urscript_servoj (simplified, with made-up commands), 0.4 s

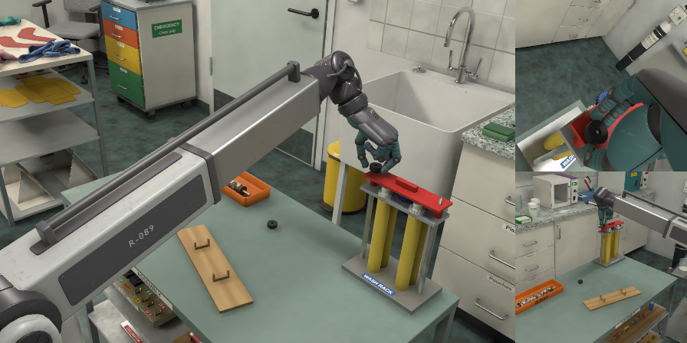R joints -25 101 276 -35 -90 72, 807 236 275, 0 0 -100, 63 -77 0, 29, tips 15 26 122, 24 69 122, 6 70 123, -8 28 66, -17 31 57. Torso joints 687. Base. Camera 147 -568 818, 37 79 -49, 91 -41 2
servoj([-0.4310, 1.7563, 0.276, -0.6195, -1.5640, 1.2599])
rq_move(176)
set_thumb([0.015, 0.026, 0.122])
set_index([0.024, 0.069, 0.122])
set_middle([0.006, 0.070, 0.123])
set_ring([-0.008, 0.028, 0.066])
set_little([-0.017, 0.031, 0.057])
set_torso([0.687])
set_base([0.000, 0.000, 0.0000])

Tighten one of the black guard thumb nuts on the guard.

servoj([-0.3290, 1.7703, 0.213, -0.2239, -1.1510, 0.3790])
rq_move(163)
set_thumb([0.015, 0.023, 0.122])
set_index([0.024, 0.071, 0.123])
set_middle([0.006, 0.072, 0.122])
set_ring([-0.009, 0.030, 0.074])
set_little([-0.017, 0.031, 0.065])
set_base([0.000, 0.000, 0.0005])
